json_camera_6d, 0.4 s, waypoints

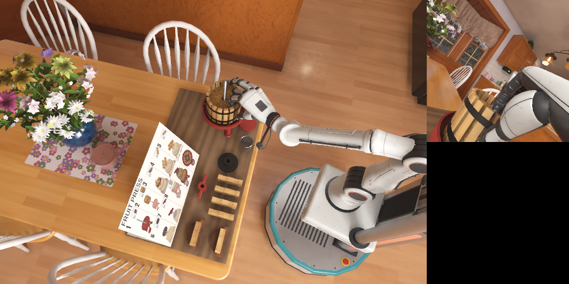R 84 -162 1280, -48 -15 86, -48 -78 -40, 46, tips 30 3 180, 29 67 170, 5 74 171, -18 150 173, -40 147 146. Base. Camera 2086, 0 -40 -92
{"arm": {"position": [0.084, -0.162, 1.280], "rotation": [-0.729, 0.613, -0.305, -0.485, -0.776, -0.403], "gripper": 0.046, "thumb": [0.030, 0.003, 0.180], "index": [0.029, 0.067, 0.170], "middle": [0.005, 0.074, 0.171], "ring": [-0.018, 0.150, 0.173], "little": [-0.040, 0.147, 0.146]}, "base": [0.000, 0.000, 0.000]}

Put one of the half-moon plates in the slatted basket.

{"arm": {"position": [0.083, -0.161, 1.284], "rotation": [-0.729, 0.612, -0.308, -0.490, -0.780, -0.389], "gripper": 0.060, "thumb": [0.022, -0.014, 0.176], "index": [0.030, 0.067, 0.172], "middle": [0.007, 0.069, 0.170], "ring": [-0.018, 0.150, 0.173], "little": [-0.040, 0.147, 0.146]}, "base": [0.000, 0.000, 0.000]}
